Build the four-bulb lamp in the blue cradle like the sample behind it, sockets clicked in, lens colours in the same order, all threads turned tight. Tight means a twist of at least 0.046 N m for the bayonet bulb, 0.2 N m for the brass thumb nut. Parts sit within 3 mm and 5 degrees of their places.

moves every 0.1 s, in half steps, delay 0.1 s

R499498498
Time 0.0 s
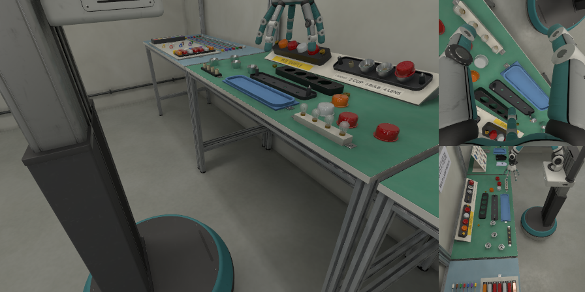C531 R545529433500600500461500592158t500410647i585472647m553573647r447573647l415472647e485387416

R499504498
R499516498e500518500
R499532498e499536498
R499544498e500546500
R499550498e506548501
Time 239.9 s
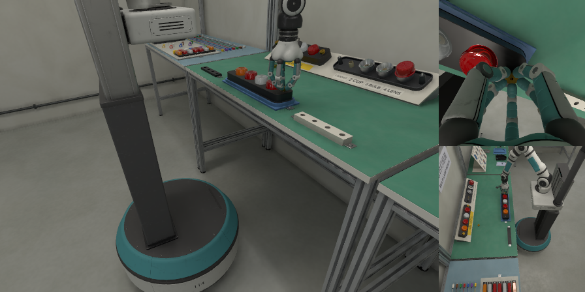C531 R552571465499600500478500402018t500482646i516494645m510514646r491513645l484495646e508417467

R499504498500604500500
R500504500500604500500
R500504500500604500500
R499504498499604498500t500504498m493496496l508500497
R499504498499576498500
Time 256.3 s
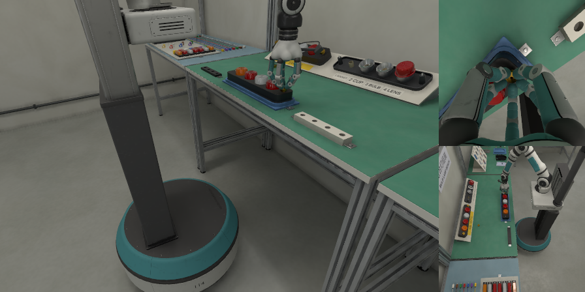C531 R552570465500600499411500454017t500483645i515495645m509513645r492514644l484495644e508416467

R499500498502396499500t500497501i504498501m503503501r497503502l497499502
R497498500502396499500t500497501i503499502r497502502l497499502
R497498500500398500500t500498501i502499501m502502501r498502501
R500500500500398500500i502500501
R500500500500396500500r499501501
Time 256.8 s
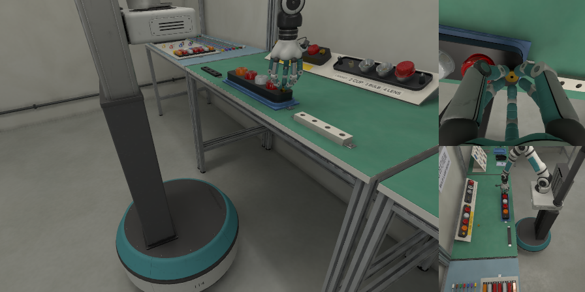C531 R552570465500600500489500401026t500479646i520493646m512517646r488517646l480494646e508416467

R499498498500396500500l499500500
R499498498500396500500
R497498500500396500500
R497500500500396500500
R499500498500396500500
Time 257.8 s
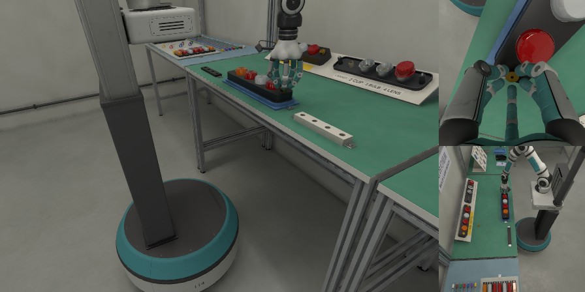C531 R552570465500600500598500521027t500478647i520494647m513517646r487518647l479494646e508416467

R500498500500396500500
R497498500500396500500
R497498500500396500500
R499498498500396500500
R499498498500396500500
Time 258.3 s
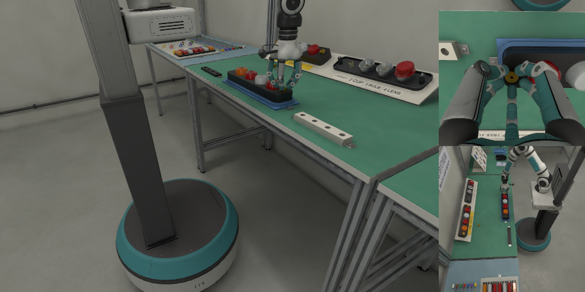C531 R552570465500600500526500596027t500478647i520494647m513517646r487518647l479494646e508416467

R499500498500396500500
R499500498500396500500
R497498500500398500500
R497498500500398500500
R500498500500396500500
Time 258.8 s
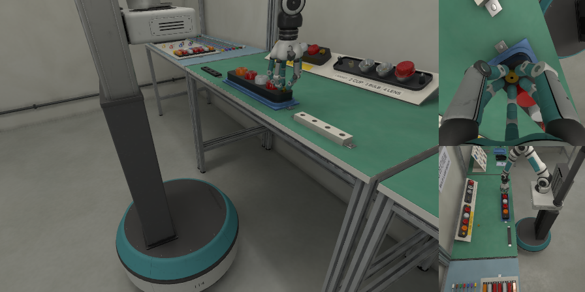C531 R552570465500600500442500581027t500478647i520494647m513517646r487518647l479494646e508416467

R500498500500396500500
R497498500502424499500
R497500500502466499500
hold
R499498498
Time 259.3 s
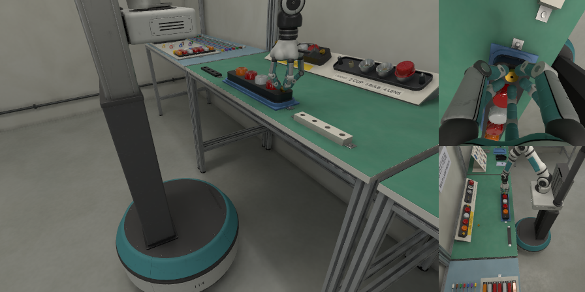C531 R552570465500600500402500520027t500478647i520494647m513517646r487518647l479494646e508416467

hold
hold
R499506498500518500500t500502500i498500500m499499500r501498500l502500500
R499512498500538500500t500505500i495501500m497496500r503496500l504501500
R499510498500566500500t500505500r503496500l504501500
R500504500499590498500t500505500i495502500m497496500r498500500l504502500
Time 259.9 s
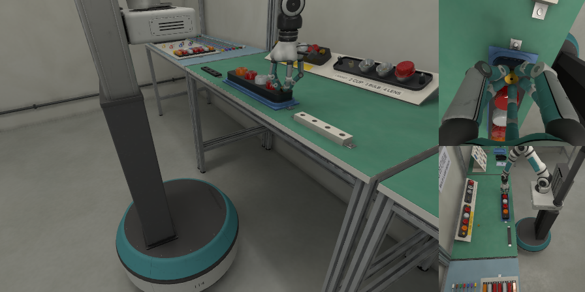C531 R552572465500600501408499539021t500481647i518494647m511516647r492516646l481494647e509417467

R500504500497602500500t500503498i497502498m498497498r499496498l504501498
R498504501500604500500t500505496i493503495m495494495r501491496l508501495
R497504500500604500500i492503495r503491496
R499502498500604500500t500506497i491504495m494494496r503491496l508502496
R499502498500604500500r504491495
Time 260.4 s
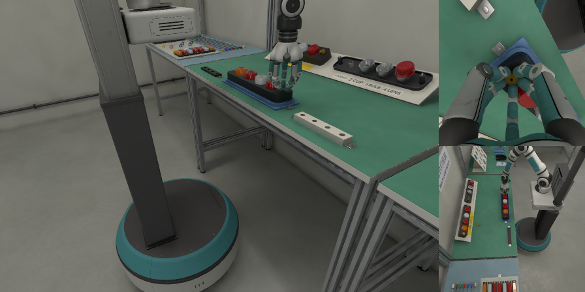C531 R552572465500600500480500598019t500482646i517494646m510514646r491515646l483495646e509417467

R499502498500606500500t500505498i493503496m495496497r503493497l507501497
R500504500498606501500
R499504498498604501500t500504498i495503497m496497498l506501497
R499504498499604498500
R499504498499606498500
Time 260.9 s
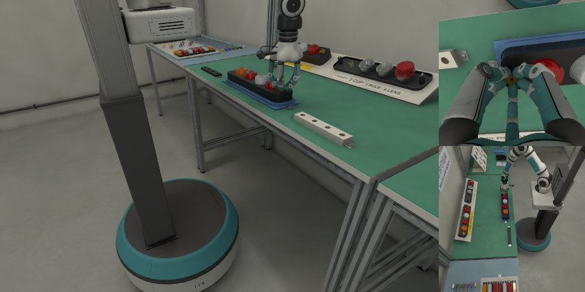C531 R552572465500600500563500578019t500483646i516494646m510514646r492515646l483494646e509417467

R499504498500606500500
R499504498500604500500
R499504498500604500500i496505498m495496497r502493497
R499504498500604500500
R499504498500606500500
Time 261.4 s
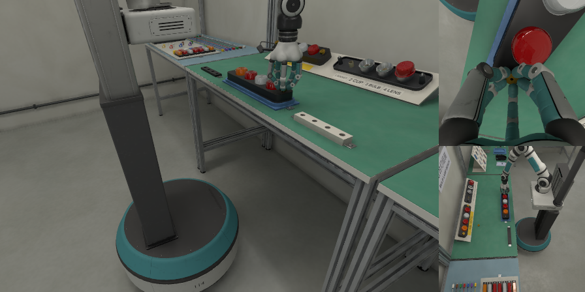C531 R552572465500600500599500490018t500483646i515493645m511514646r492515646l484494645e509417467

R499504498500606500500
R499504498500604500500
R499504498500604500500
R499504498500604500500
R497504500500604500500i496505497r503493496l504502498
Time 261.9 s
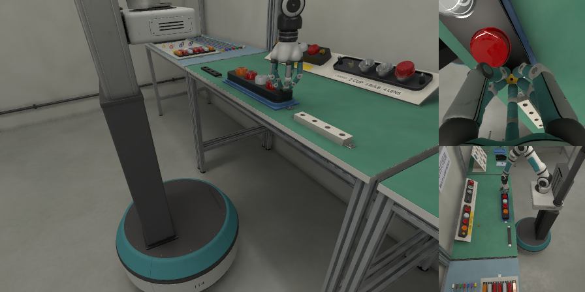C531 R552572465500600500546500411018t500483646i516494646m510514646r492515646l484494645e509417467

R497504500500606500500
R499504498500606500500
R497504500500604500500
R497504500500604500500
R497504500500604500500
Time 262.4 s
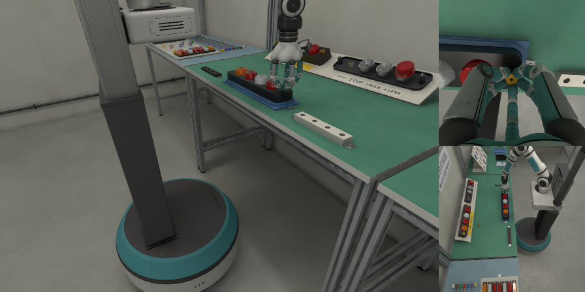C531 R552572465500600500443500418018t500483646i516495645m510514646r491515646l484495645e509417467

R497506500500606500500
R497506500500604500500
R497504500500576500500
R497504500500536500500
hold
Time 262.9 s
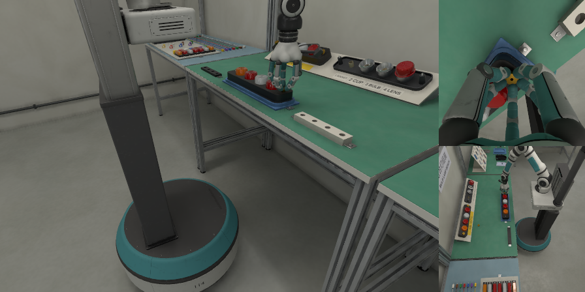C531 R552572465500600501401500485018t500483646i516495645m510514646r492515645l484495645e509417467

hold
R497502500t500503499i497503499m498497498r503495498l503501499
R497500500498496501500t500501500i499501500m499499500r501498500l501500500
R497496500498482501500t500499500i501500500m500501500r500501500l499500500
R497492500500464500500
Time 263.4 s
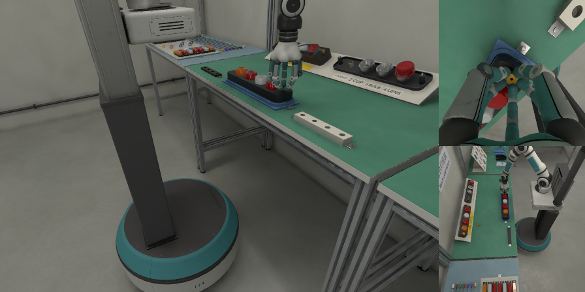C531 R552572465500600500401500486019t500482646i516495646m510515646r491515646l483494646e508417467

R499492498502436499500t500499499i501500499m501501499r499501499
R499494498502410499500t500499500i501499500m501501500l498499500
R499498498500400500500t500497501i502499501m502502501r498502501
R497500500500398500500i503499501m502502501r497501501l498499501
R498500501500396500500r497501501l498500501
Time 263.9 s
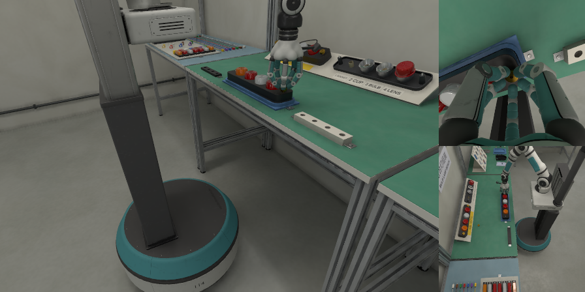C531 R552571465500600500429500430022t500481646i518494645m511516646r490516645l482494645e508416467

R500498500500396500500t500499500
R499498498500398500500t500499500l499500501
R499498498500398500500
R499498498500398500500m501500500
R499498498502396499500
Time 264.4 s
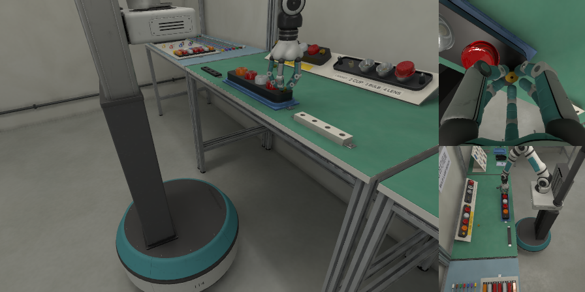C531 R552571465500600500529500404027t500478647i520494646m512517646r488517646l479494647e508416467

R497500500502396499500
R497500500500398500500
R497498500498398501500
R499498498500398500500
R500498500500398500500
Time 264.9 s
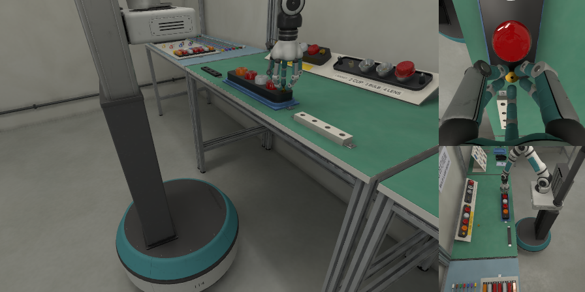C531 R552571465500600500596500471027t500478647i520494646m513517646r488517646l479494647e508416467

R499500498500396500500
R497500500500396500500
R497498500500398500500
R500498500500398500500
R499498498500398500500
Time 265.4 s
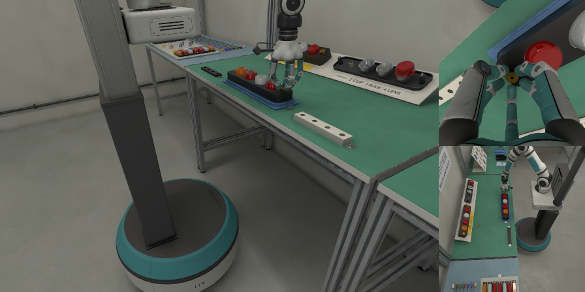C531 R552571465500600500583500556027t500478647i520494646m513517646r488517646l479494647e508416467

R497498500500398500500
R497498500500396500500
R499500498500396500500
R499500498500398500500
R499498498500398500500
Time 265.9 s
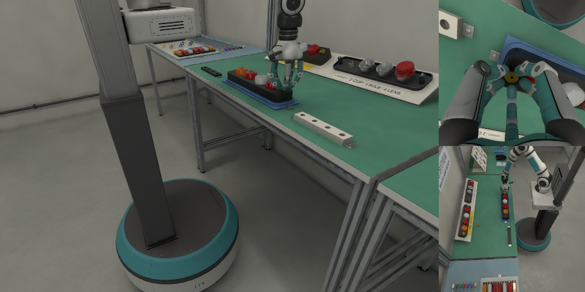C531 R552571465500600500499500600027t500478647i520494646m513517646r488517646l479494647e508416467

R498498501500398500500
R498498501500398500500
R499498498500396500500
R499498498502396499500
R499498498502424499500
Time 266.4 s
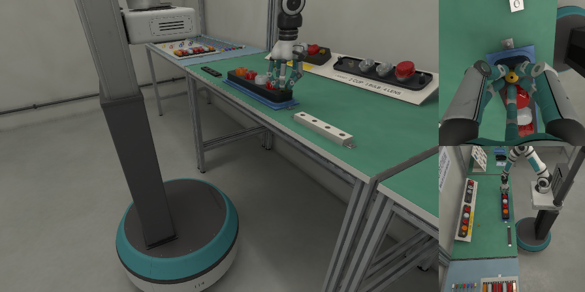C531 R552571465500600500411500546027t500478647i520494646m513517646r488517646l479494647e508416467

R499498498500468500500
hold
R497500500
Rl501500500
R497504500500510500500t500504500i497501501m498498501r502497501l504501500
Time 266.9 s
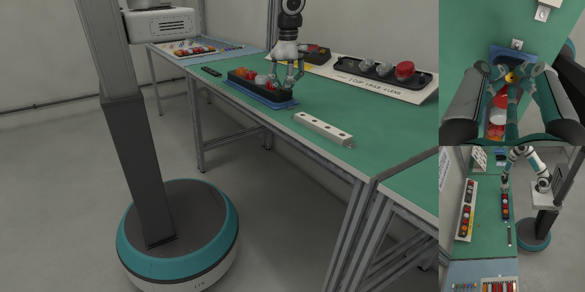C531 R552571465500600500403500523027t500478647i520494646m513517646r487517646l479494647e508416467

R498512501500526500500t500505500i496501501m497497501l506502500
R500512500500554500500t500505500i495501500m497496500r503496500
R499506498500582500500t500502499i497501498m498497498r499498499l504501498
R497508500499598498500t500505497i492503495m495494495r500492496l509501495
R497508500499604498500i492504495
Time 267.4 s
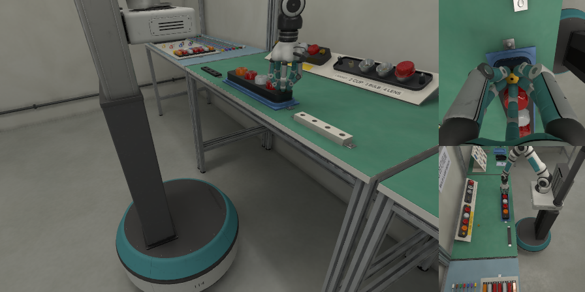C531 R552572465500600501425499566020t500482647i518494647m511515647r492515646l483496647e509417467

R497506500498606501500i493504496m496495497r500493497l508500496
R499504498498606501500t500505497i492504496m496494497r501493497l509500496
R497504500500604500500
R497506500500604500500t500506497i491504495m494495496r502491496l510501495
R499508498500606500500t500504498i494504496m496499498r501494497l508500496
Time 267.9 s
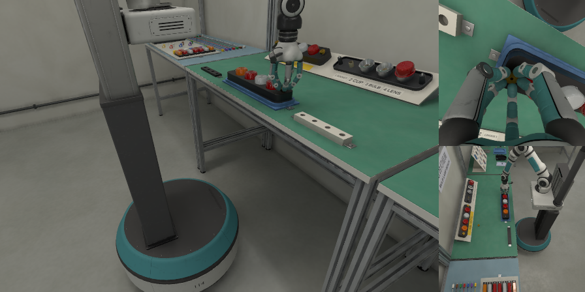C531 R552572465500600500514500599017t500482646i517494646m511512646r491513645l483495647e509417467

R497508500498606501500
R496506498498606501500
R497506500500604500500
R497506500500604500500
R497506500500606500500t500505498i494502498r502495498
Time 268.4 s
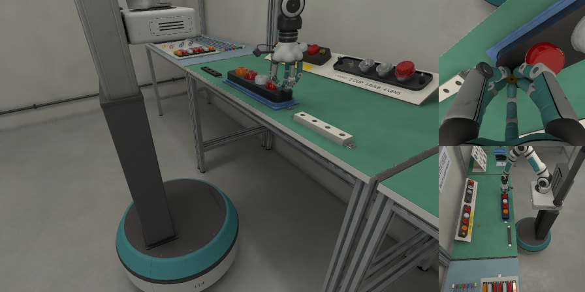C531 R552572465500600500594500534018t500482646i515494645m510514645r490513645l483495646e509417467

R497506500500606500500
R497508500500606500500i498505499l509500496
R497508500498604501500
R497506500498604501500
R497508500500606500500
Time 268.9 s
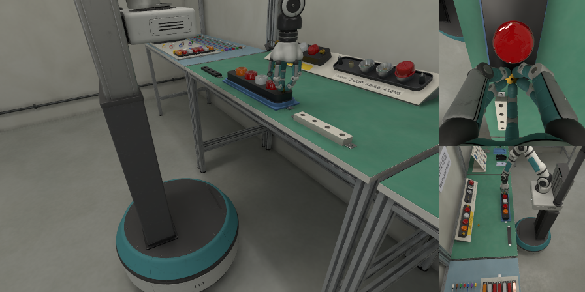C531 R552572465500600500585500448018t500483646i516493646m510513645r492514645l484495646e509417467

R499508498500606500500i496506497r500492497
R499508498500606500500
R497508500500606500500i497507498m494500499r498491497l508497496
R497508500500606500500
R499508498500606500500
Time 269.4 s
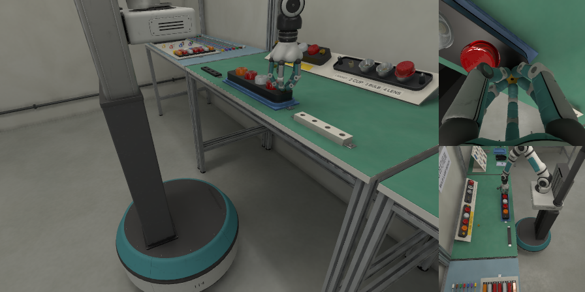C531 R552572465500600500503500400017t500484646i515493645m512513645r492514645l485496645e509417467

R499508498500606500500l507496498
R499508498500606500500
R499510498500606500500i496506497m495498498r501495498l505495499
R502512499500606500500
R500512497500606500500t500501499i495503497m498495497r503498499l504499499
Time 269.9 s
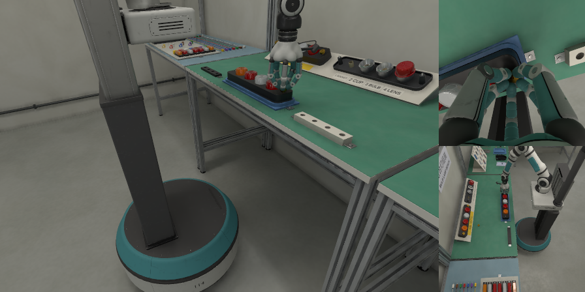C531 R552571465500600500418500443014t500486645i515495645m508514645r491511644l487497644e509417467

R499512498500592500500
R499514498498552501500t500501500i495503498r502496498l505500498
Rt500501500i495505497m496496497r501494498l507499498
R499514498500504500500t500502500i494506497m495495497r501493497l508498497
Rt500502499i493506496m494494496r502492496l509499496
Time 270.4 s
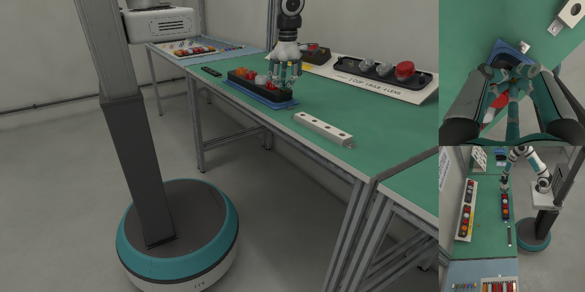C531 R552571465500600500400500491012t500487643i514492644m510512644r494513644l486500644e508417467

Rt500503498i491507495m493493495r503490495l510499495
R499512498i492506495r503491495
R499506498t500499500i496505498m496497498r500495498l505498498
R499500498501496502500t500494502i503502501m500503501r495501501l498496501
R499498498500482500500t500491503i507501502m503506502r493504502l494495502
R499496498500460500500i508501502m504507502r493505503l493494503
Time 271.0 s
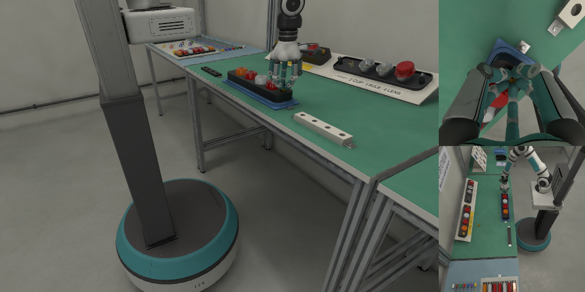C531 R552571465500600500401500489015t500484644i514493645m509512645r492513644l486497644e508417467

R497496500500430500500r496504502l495497502
R499496498500408500500t500499501m501502501
R499498498500402500500i501500500
R499498498500400500500
R497500500500400500500i499500500
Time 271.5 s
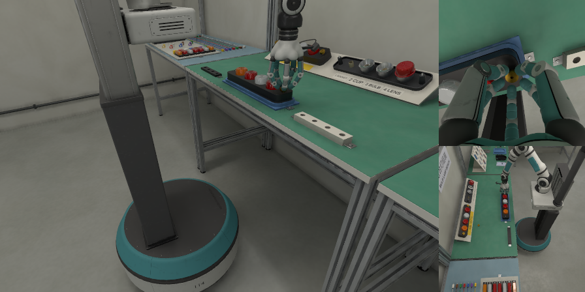C531 R552571465500600500444500417028t500478647i521493646m513518647r487518647l480493647e508416467

R497500500500400500500
R499500498500400500500
R499498498500400500500
R499498498500400500500
R497498500500400500500
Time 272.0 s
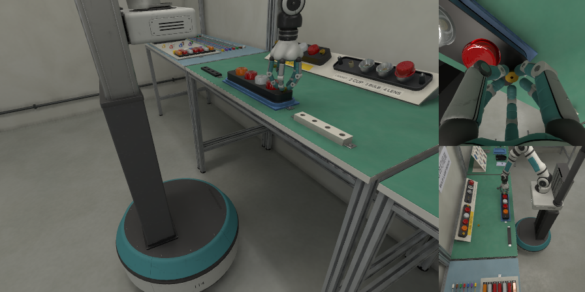C531 R552571465500600499535499406028t500478647i520493647m513518647r487518647l480493647e508416467

R497500500500400500500
R499500498501398502500
R499498498501398502500
R500498500500400500500
R498498501500400500500
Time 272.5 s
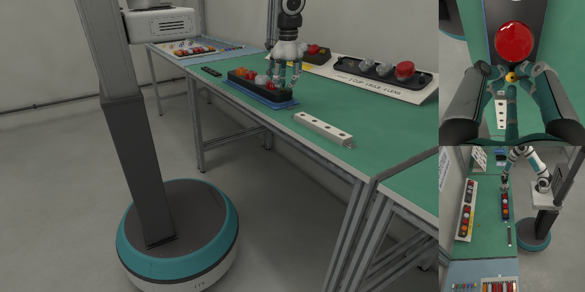C531 R552571465500600500594500466028t500478647i520493647m513518647r487518647l480493647e508416467

R497500500500400500500
R499500498502400499500
R499500498500400500500
R499498498500400500500i501500500
R497498500500400500500
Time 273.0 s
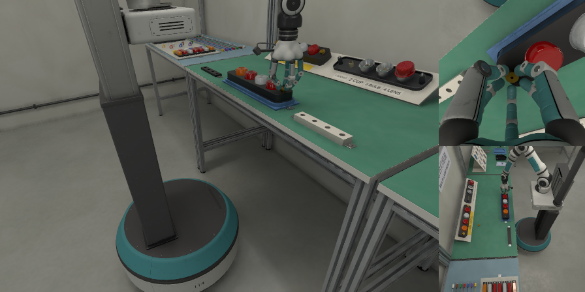C531 R552571465500600500576500565028t500478647i520493646m513518647r487518647l480493647e508416467

R497498500500400500500
R497498500500412500500
R500498500500450500500
hold
hold
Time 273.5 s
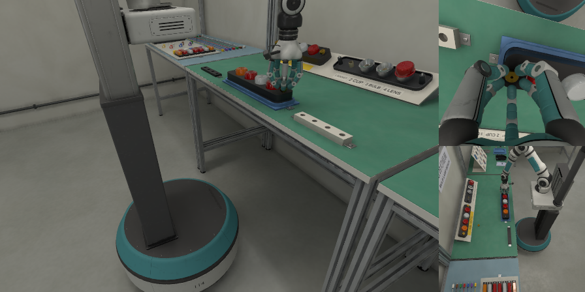C531 R552571465500600500525500597027t500478647i521493646m512518647r487518647l480493647e508416467

R499508498500516500500t500501500m500499500r501499500l501500500
R498516497500538500500t500504500i497501500m498496500r503497500l504501500
R496512498500566500500t500505500i496501500m498497500r503496500l505502500
R497506500499588498500t500505500i496501500m501502501r503496500l505502500
R499506498499598498500t500500499i496501501r500499500l501500500
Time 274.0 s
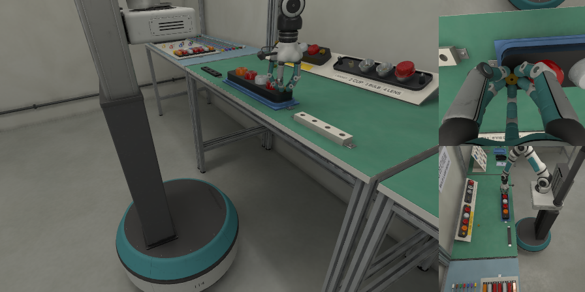C531 R552572465500600500565500576021t500482647i518494647m512514647r489516647l482495648e509417467

R499504498500602500500t500505497i495502497m494495496r503494496l508501496
R497502500500602500500t500509495i489505493m490488493r507489493l513503493
R500500500500600500500t500512494i487510490m488484489r510485490l517503490
R500500500500602500500i493517493m486485489r507484491
R501500502497604500500i496520494m484489490r503482491l514500492
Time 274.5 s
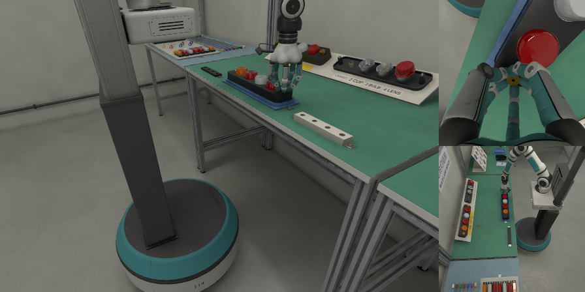C531 R552573464499600501600501491020t500484646i510486644m517511646r494517646l486498645e509418466

R502502503497604500500m480491490l512498494
R502504503497602500500m479493490r503482490l512495494
R503502500499602498500i497519495m479493490r503482491l514494494
R503502498499602498500t500508496m477494490r502480491
R505504496499604498500i499518496r501479490l512499494
